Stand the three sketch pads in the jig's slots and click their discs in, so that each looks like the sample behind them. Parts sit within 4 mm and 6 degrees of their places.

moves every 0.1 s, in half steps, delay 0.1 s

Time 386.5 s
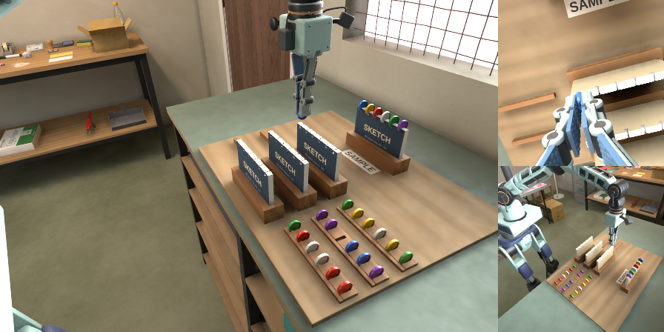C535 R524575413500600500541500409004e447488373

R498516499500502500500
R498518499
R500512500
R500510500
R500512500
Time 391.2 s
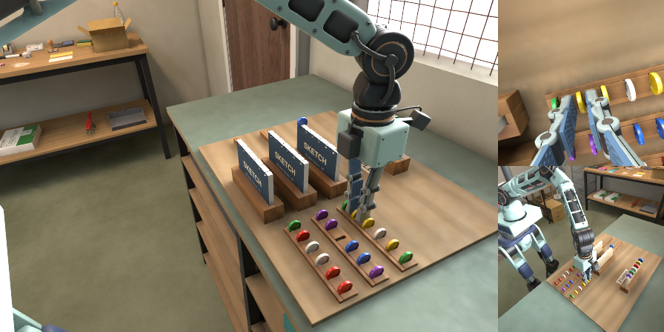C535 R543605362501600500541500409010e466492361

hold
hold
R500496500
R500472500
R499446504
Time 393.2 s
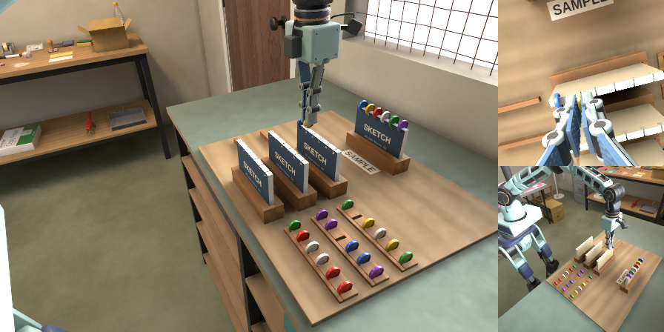C535 R526577406500600500541500409004e448486372

hold
hold
R501506498
R501512498499502502500
R502516501
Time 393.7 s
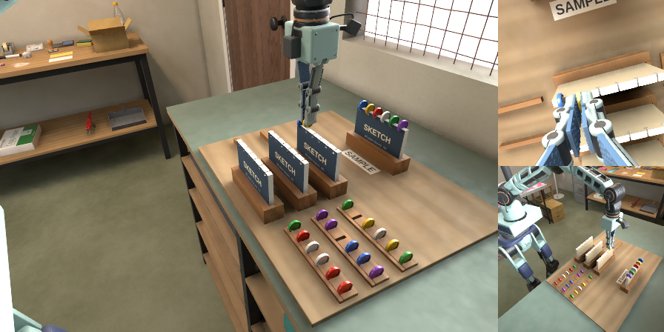C535 R526578407500600500541500409004e448487372

R502516501
R500516500
R498512499
R498512499
hold
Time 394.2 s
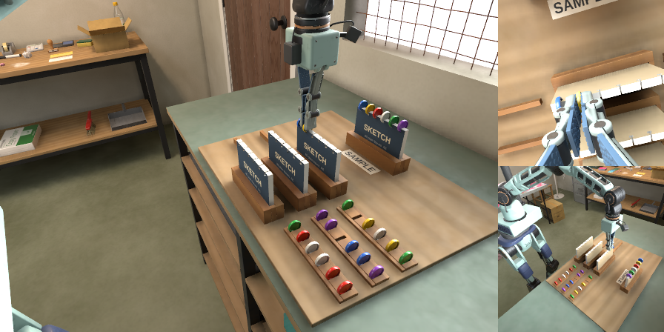C535 R526580407500600500540500408004e449488372

hold
R501508498
R501504498500500500510
R500504500500500500507
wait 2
R500494500
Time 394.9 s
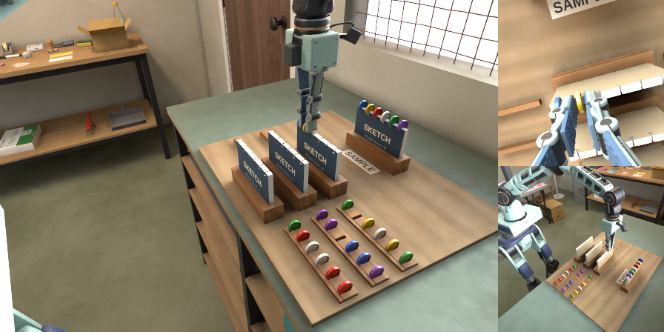C535 R526581407500600500540500408013e449488372

R503472497
R506450487
R520458452e505476485
R535482417e515478480
R544498401e524480472
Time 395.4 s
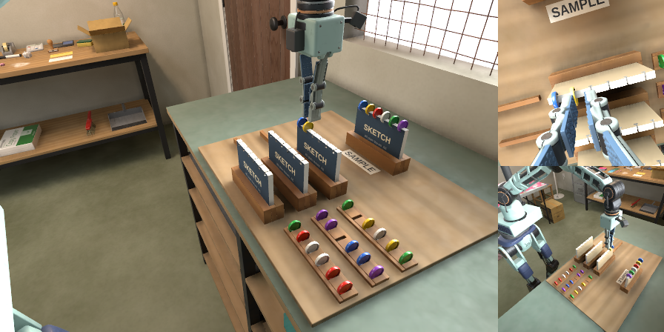C535 R527574405500600501540501408013e449484370

R542502402500500500504e527482471
R530508400e522482474
R517516400e515480475
R485530406e495474484
R456542418e480468491
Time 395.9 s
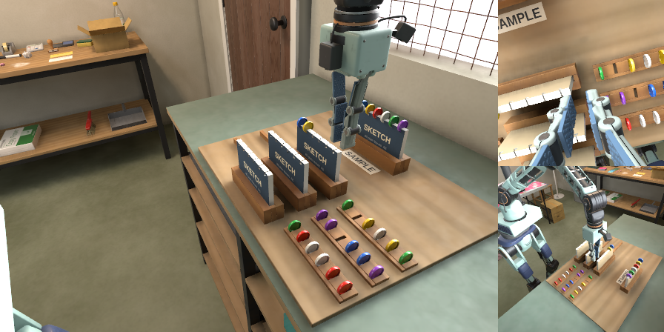C535 R537575375500600501540501408017e455479362

R438548428e472468497
R431552435
R430556438
R436556445
R458552462
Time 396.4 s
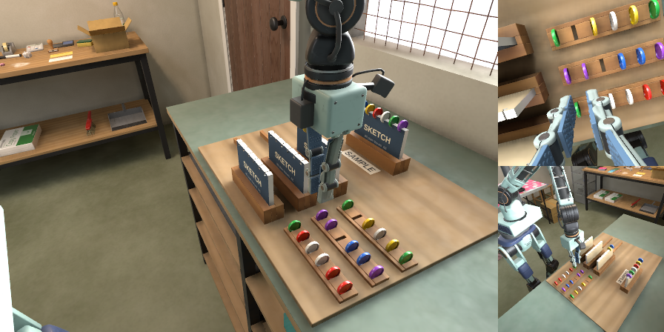C535 R522589355500600501540501408017e449470360

R481544481
R496528494
R498514499e504512508
Re497506508
R500500500
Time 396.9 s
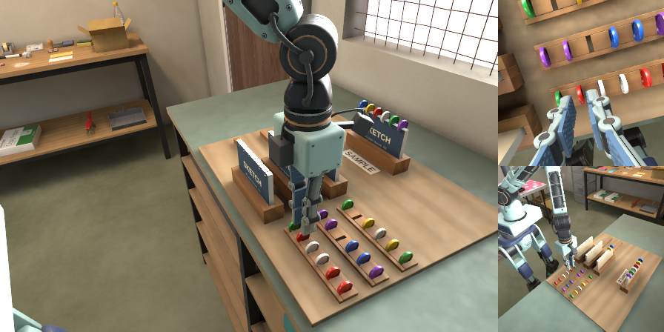C535 R516598350500600500540500408017e450471360

hold
hold
R502522501500498500500
R502542501
R502536501
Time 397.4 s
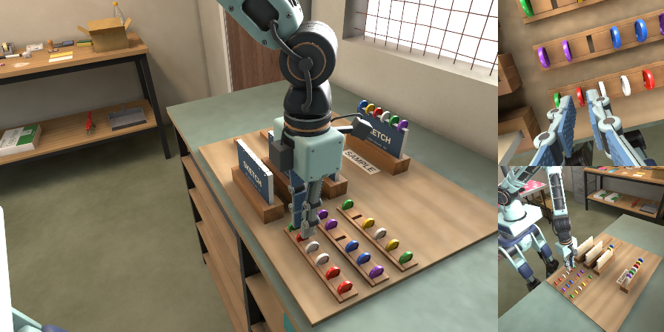C535 R516602350500600500540500409017e451472360

R499516502501500498500
hold
R498500499
hold
R500500500500500500483
hold
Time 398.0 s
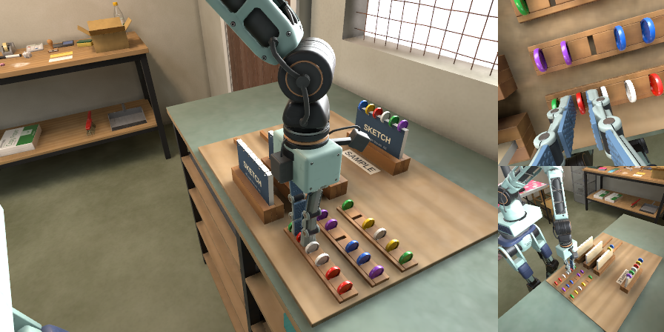C535 R516605350501600501540500409017e453475361

hold
hold
hold
hold
R500496500
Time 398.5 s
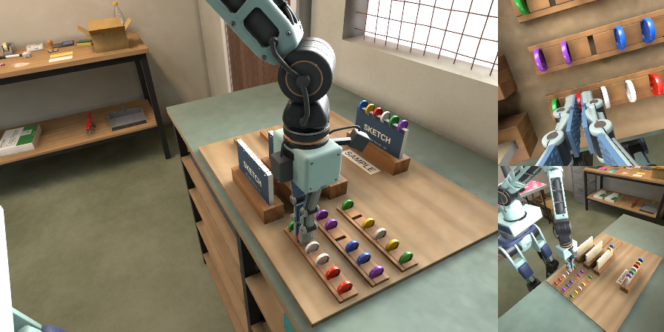C535 R516605350501600501540500409004e453475361

R500474500
R503450503
R519434519
R538430538e485496506
R553438550e498514512
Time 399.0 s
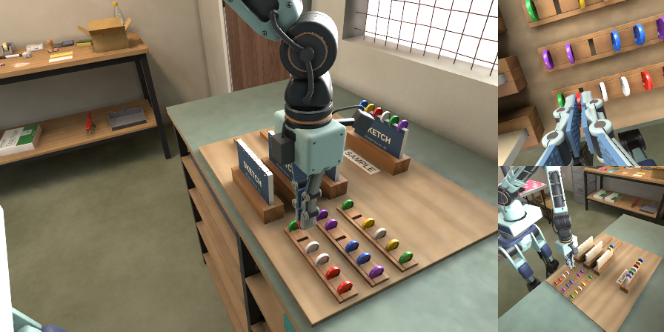C535 R516598351501600501540500409004e450470359

R559446556e511522510
R562450559e521524507
R560452560e526526505
R550456570e523528506
R535466577502500501500e518530510
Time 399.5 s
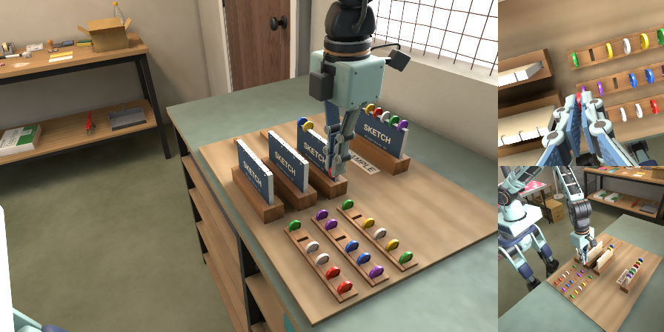C535 R533580367500600500540500409004e453476362

R508482589
R481500593
R465508592
R463510585
R471510566
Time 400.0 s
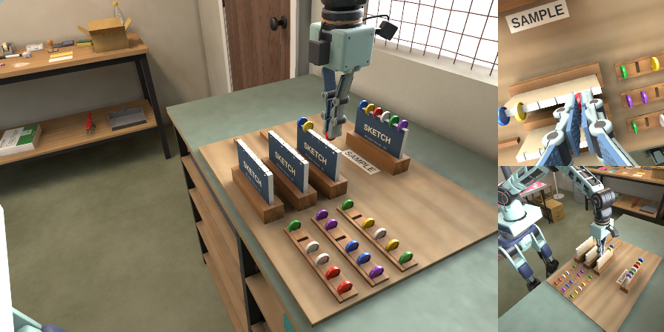C535 R533576390500600500540500409004e452482367

R481506542
R490502522
R496502511
hold
hold
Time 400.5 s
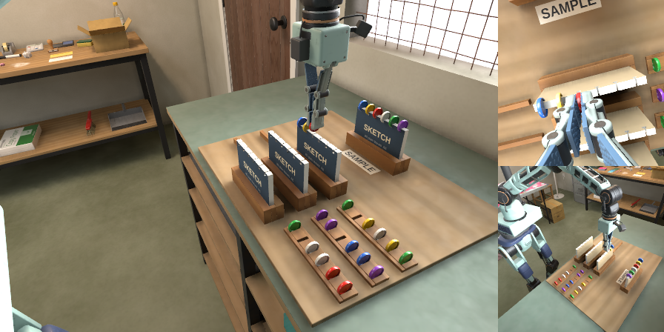C535 R528577401500600501540501409004e450485370

hold
R500504500
R502510501
R503514499e498512506
R501516498
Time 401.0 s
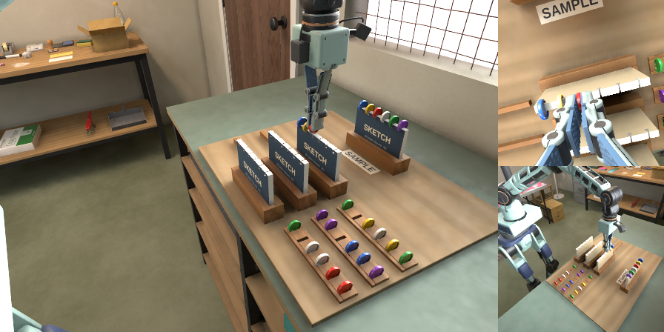C535 R529579401500600501540501409004e450485370

R498514499
R500512500
R500508500
hold
R498510499498500499500
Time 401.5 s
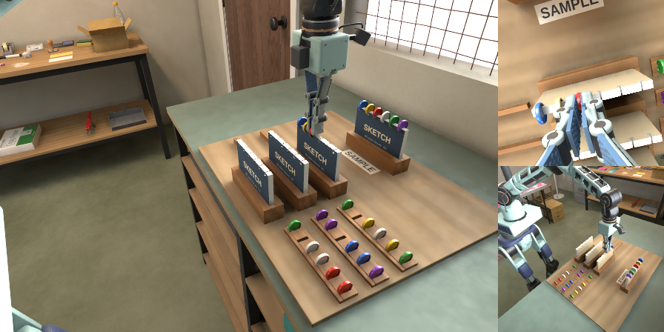C535 R529581401500600501541501409004e450487371

hold
hold
R500506500
R500502500500500500510
R500502500500500500507
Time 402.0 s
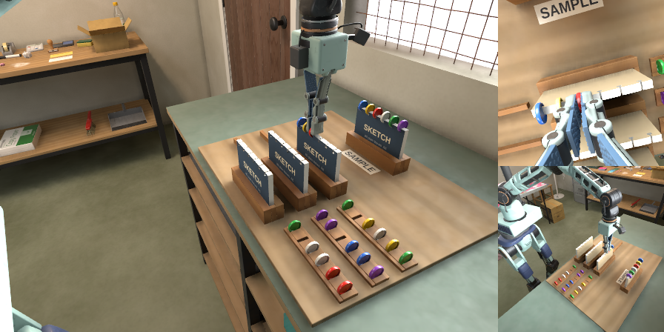C535 R528581401500600500541500409004e450487371

hold
hold
R500494500
R501470496
R507448485
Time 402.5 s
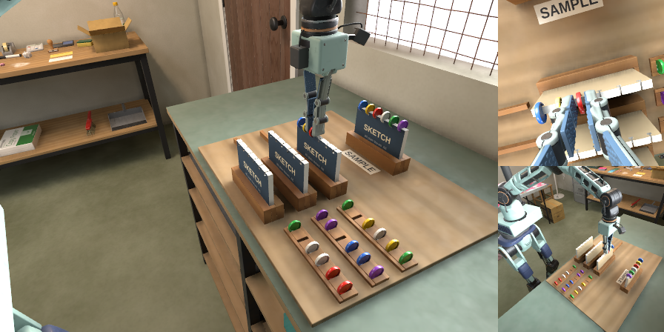C535 R528580401500600500541500409013e450487371

R521458450
R536484417
R544500401e529486472
R544506396499500502504e532494473
R540518402
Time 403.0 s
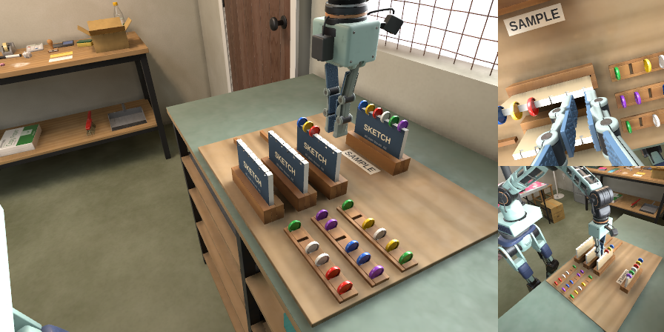C535 R537573383500600501541500409013e453480365

R539534403
R533550410
R529560415
R528568419499500497500e536526482
R524568428e535530484
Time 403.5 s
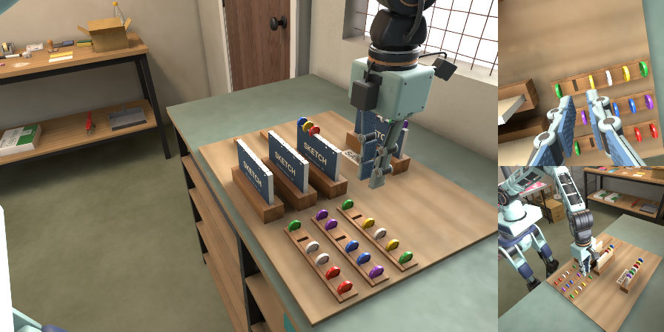C535 R546585358500600501541501409017e464482357

R516560453e527528488
R508548477e519522494
R502528494e508514503
R501512498
hold
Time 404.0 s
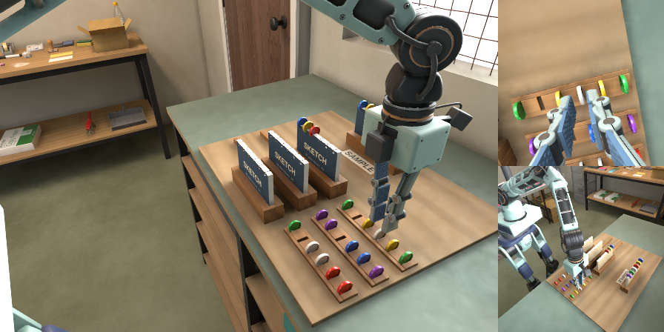C535 R549598349501600500541500409017e471489355

hold
hold
R499522502502502501500
R499542502
R500534500
R499514502
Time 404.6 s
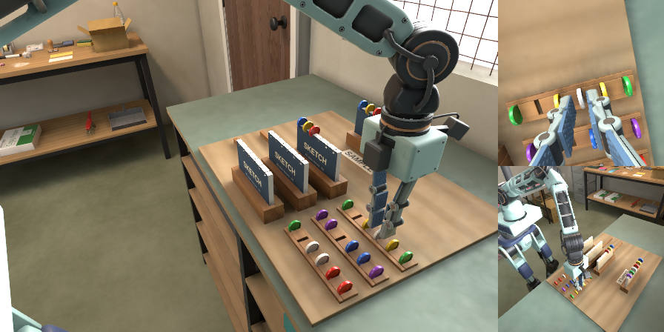C535 R549603349500600501540501408017e472492355

R499504502
R500502500
hold
R500500500500500500483
R500500500
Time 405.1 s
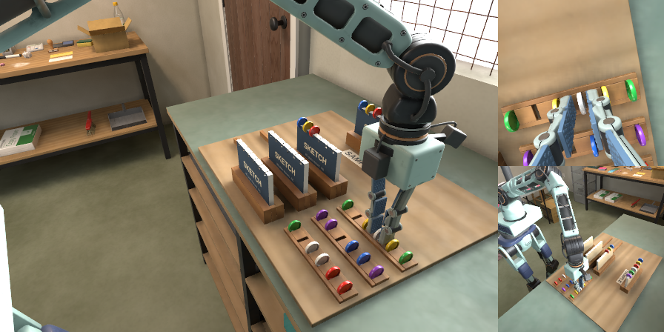C535 R549605349500600501540501408017e473493355

hold
hold
hold
hold
R500496500
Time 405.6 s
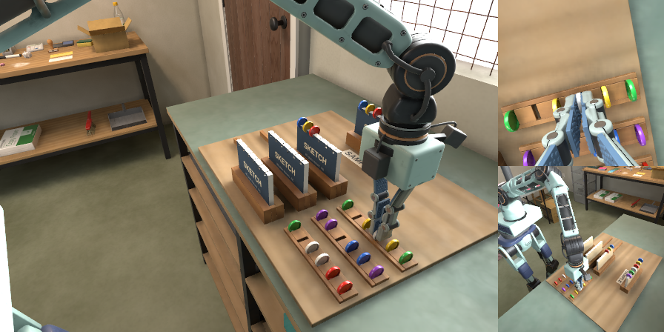C535 R549605349500600501540501408004e473493355

R500474500
R499448504
R492430523
R485426544499500502500e467470516
R479430563e461476523
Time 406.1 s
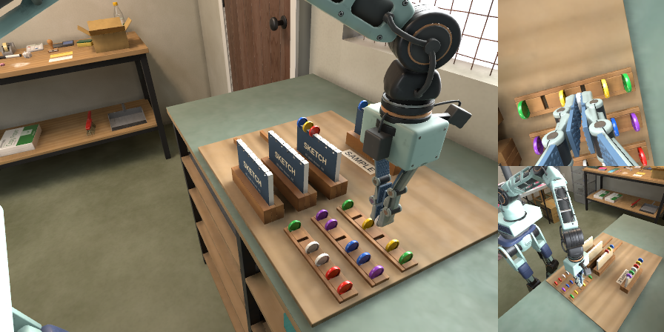C535 R549595351501600501540501408004e470487355

R476436572e461478523
R475440574
R474446578
R469462585
R465480590
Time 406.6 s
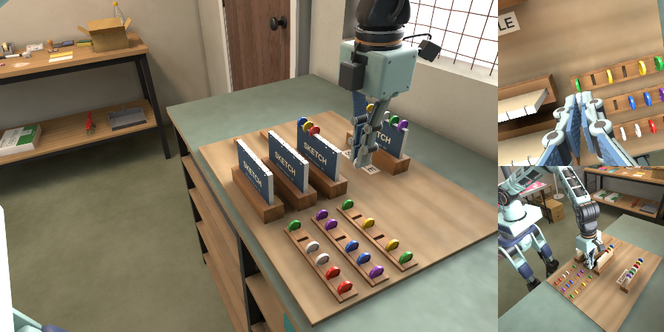C535 R542578370500600501540501408004e459481360

R463498591
R463510585e473518531
R472512564
R481508544
R490504524
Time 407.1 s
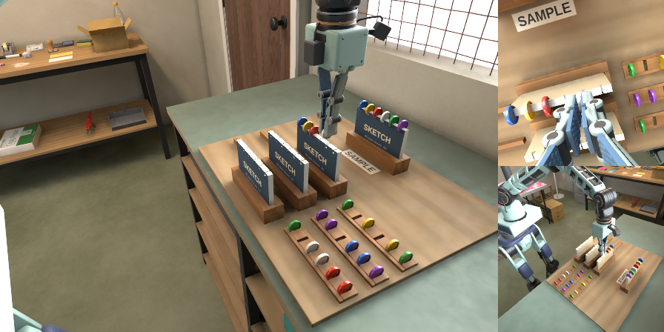C535 R532577392500600500540500408004e452483368

R496502511
R499500504
hold
R500500500
hold
hold
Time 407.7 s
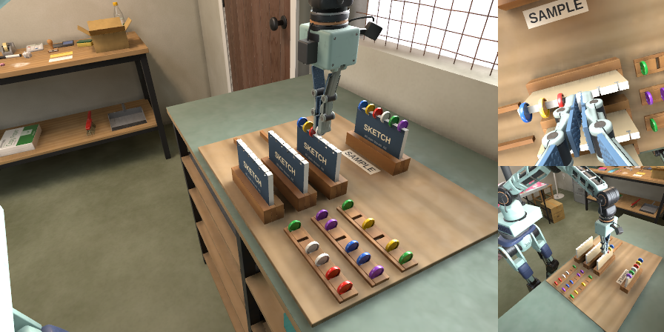C535 R531577396500600501540501408004e451484368

R500506500
R500512500498498499500
R500516500
R500516500
R500516500
R500514500
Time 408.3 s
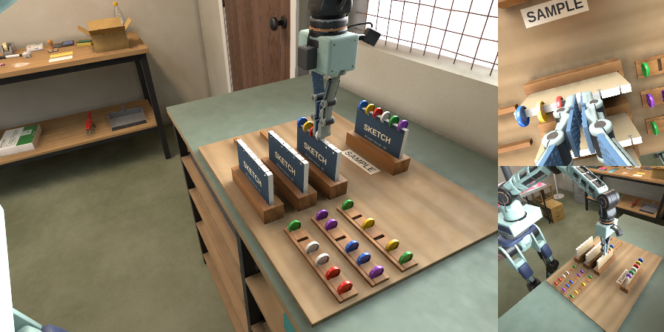C535 R531580396500600500541500409004e452485369

hold
hold
R500506500
R500502500500500500510
R500502500500500500507
hold
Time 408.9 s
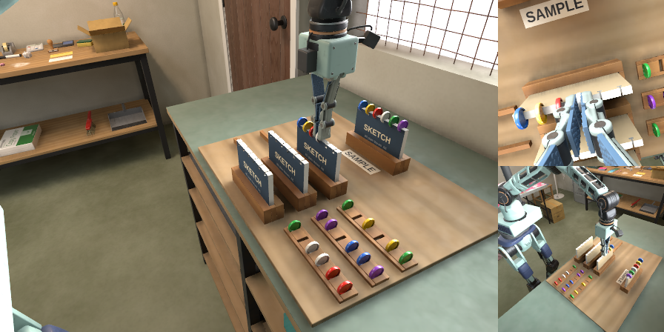C535 R531581396500600500541500409005e452486369

hold
R500494500
R500474500
R502454494
R515460463
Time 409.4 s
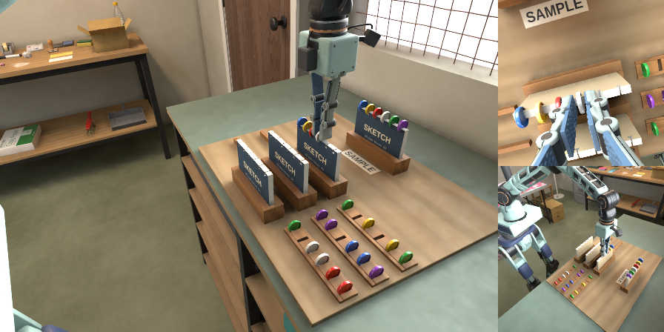C535 R531579396500600500541500409013e451485369

R531478428e518482479
R542496409e527490475
R538510412500500500504e530494474
R527540427e529508482
R515568448e525520494
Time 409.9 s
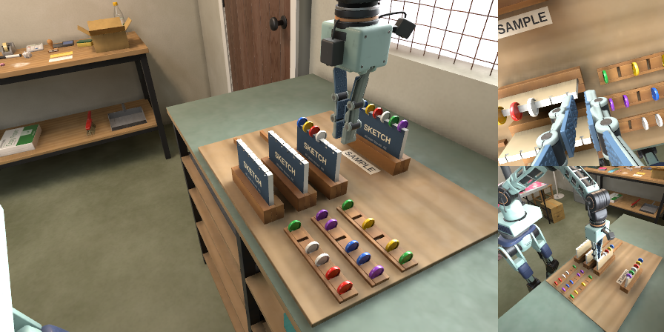C535 R539574378500600500541500409014e456480363

R505586466e522530503
R499588478e520536509
R497570490e515530507
R499548496e511524506
R501526498
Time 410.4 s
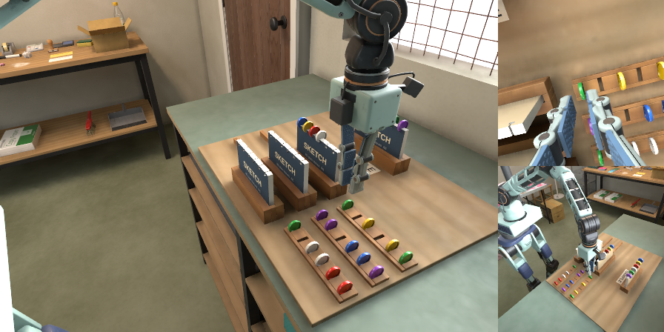C535 R540593369500600500541500409017e462488363

R500512500
hold
hold
hold
R499522502
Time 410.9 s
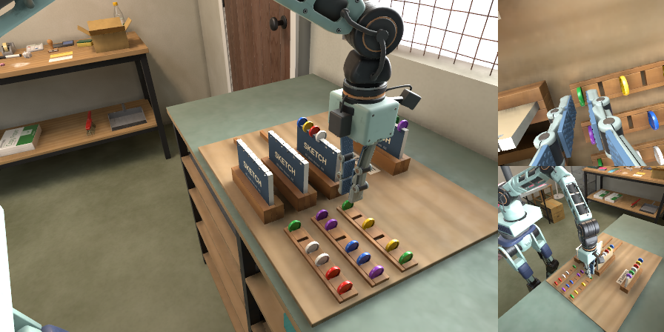C535 R541598369500600500541500409017e462489363

R497540501500502500500
R498536499
R500514500
hold
hold
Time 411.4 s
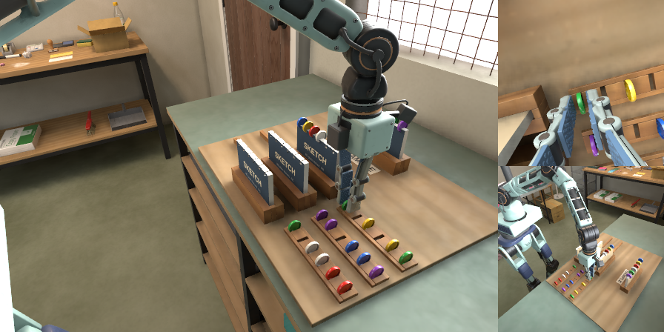C535 R540605369500600500540500408017e464493364

R500502500500500500483
hold
hold
hold
hold
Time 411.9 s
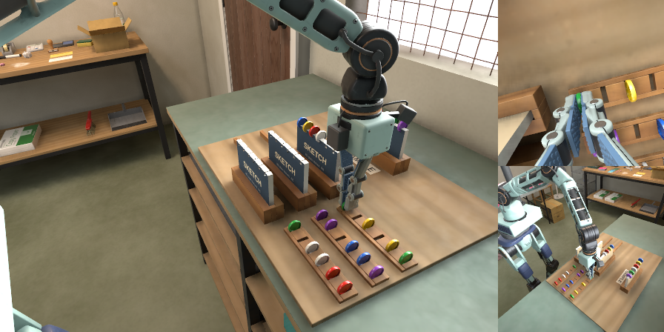C535 R540605369500600500540500408004e464493364

hold
R500494500
R500470500
R499444502
R499416508e482464496
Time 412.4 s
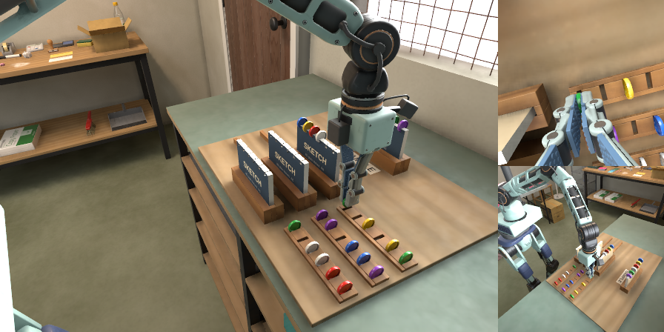C535 R540601369501600500540500408004e463491363

R501404515499500502500e480464495
R500400525e483466494
R496410537e482472496
R483448562e478490509
R471486579e475506523
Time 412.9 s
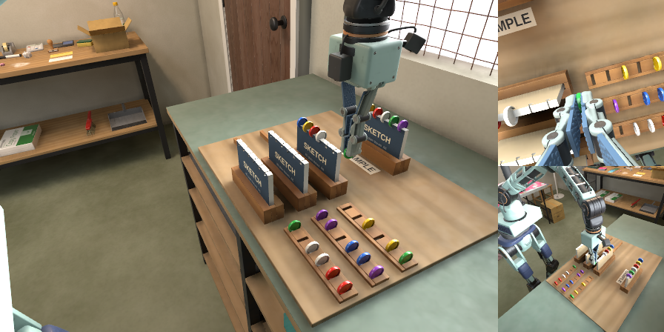C535 R540578375500600500540500408004e458481362

R470510570e479512525
R479510550e486510516
R489508526e495508509
R496504513
R499502504502500501500
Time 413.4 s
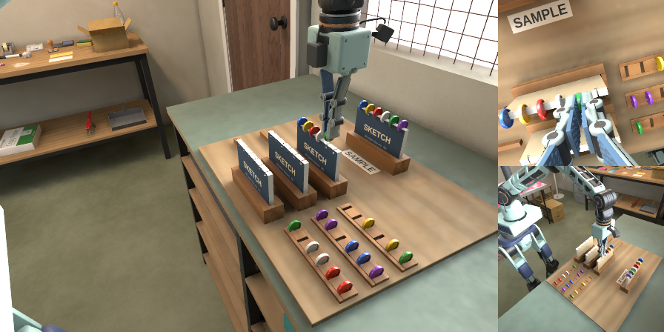C535 R534577390500600500540500408004e453483367

hold
hold
hold
R498504499
R498510499
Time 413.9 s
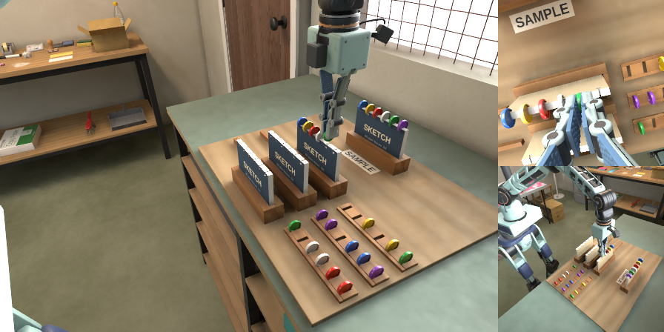C535 R534577390499600501540501408004e453483367

R500514500501498498500
R500516500
R500516500
R498514499
hold
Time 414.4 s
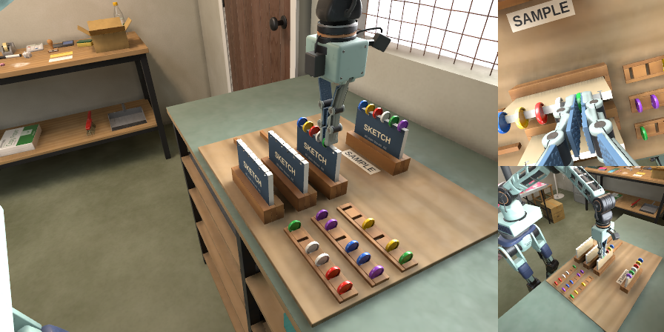C535 R533581390500600501541501409004e453484367

hold
R500508500
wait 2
R500504500
R500502500497500501510
R500500500499500502507
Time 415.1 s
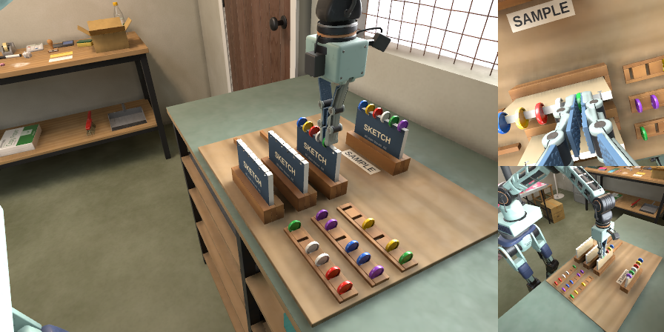C535 R533581390500600501541501409004e453484367

R498500499500500500500
hold
R500496500
R502474501
R504454493
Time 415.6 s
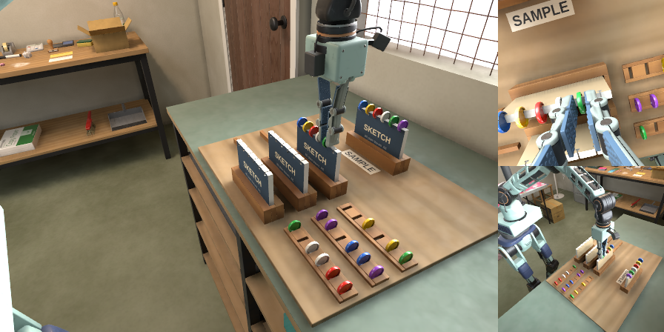C535 R533580390500600500541500409013e453484367

R515458463
R528482429499500502504e518488477
R524510415e519494481
R507532418
R478552435
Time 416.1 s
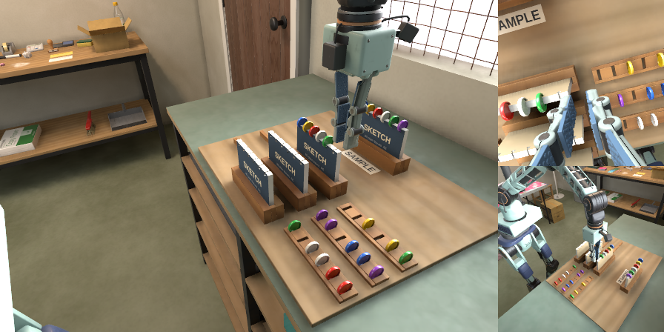C535 R538575375499600501541501409017e455480363

R457566452
R449574464499500497500
R454570468
R469560479
R488544492e505520510
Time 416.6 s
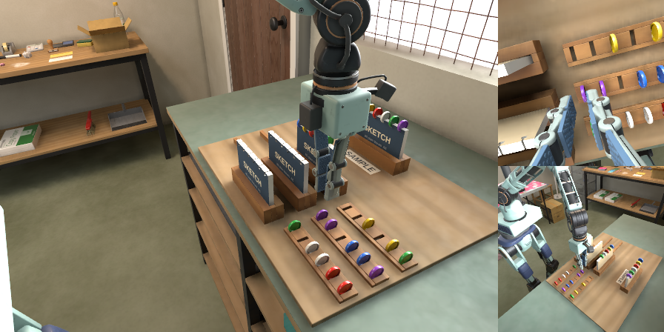C535 R527594363501600501541500409017e453477363

R498526499
R498512499
hold
R500502500
hold
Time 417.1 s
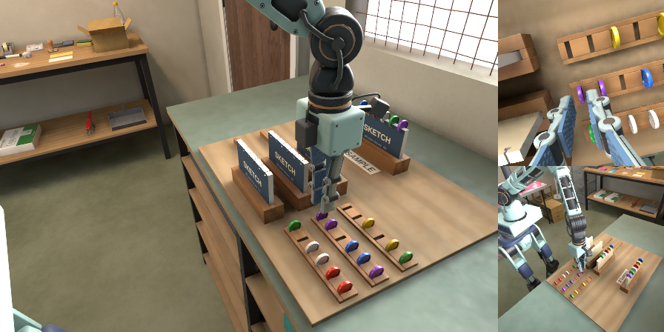C535 R526599363501600500541500409017e454480364

hold
R501520498500502500500
R503538499
R503534499
R500514500
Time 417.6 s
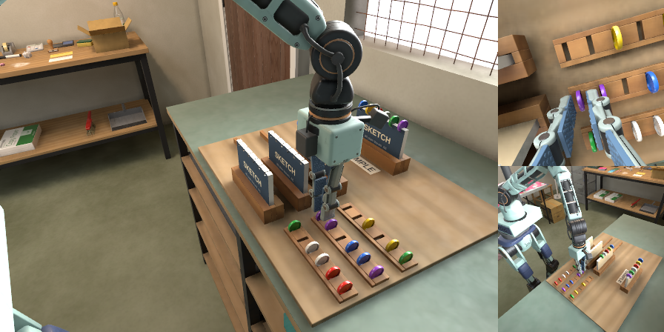C535 R527604363500600500540500408017e455482364

R500504500
hold
hold
R500498500500500500483
hold
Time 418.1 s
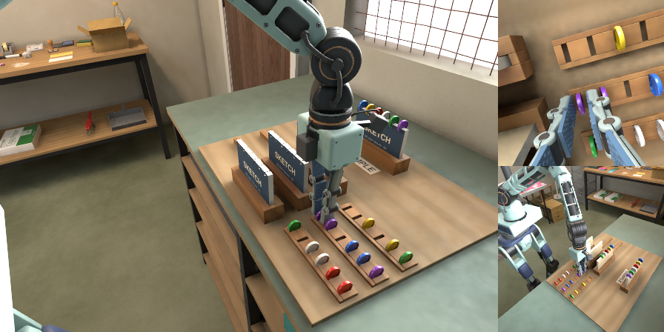C535 R527605363500600500540500408017e456483365

hold
hold
hold
hold
R500496500
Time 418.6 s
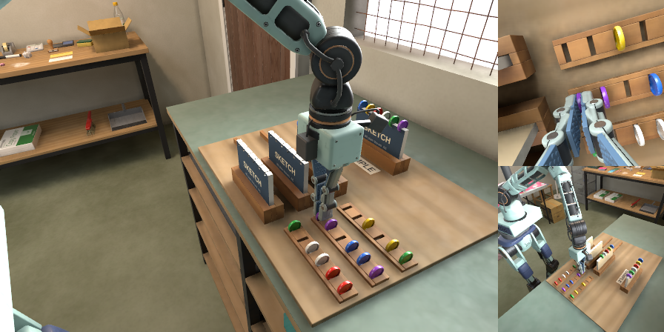C535 R527605363500600500540500408004e456483364

R500472500
R503444503
R516424514e487476496
R533414526499500502500e495488496
R545416536e508500494
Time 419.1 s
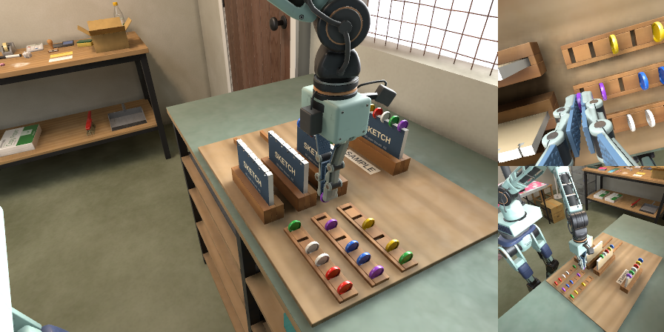C535 R529592365501600500540500408004e453478363

R550422545
R538442557
R519464568502500501500
R500490561
R489506545
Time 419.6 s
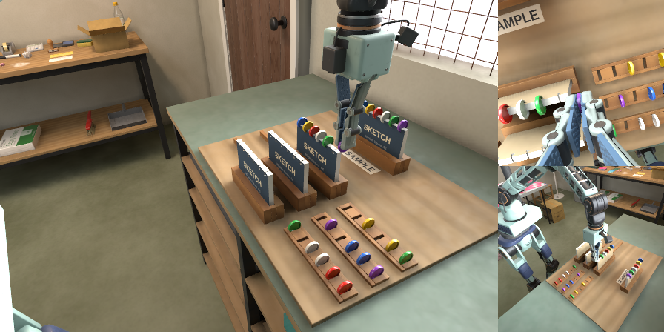C535 R538576379499600500540500408004e456481363

R489510526
R494506513
hold
hold
hold
R500506500
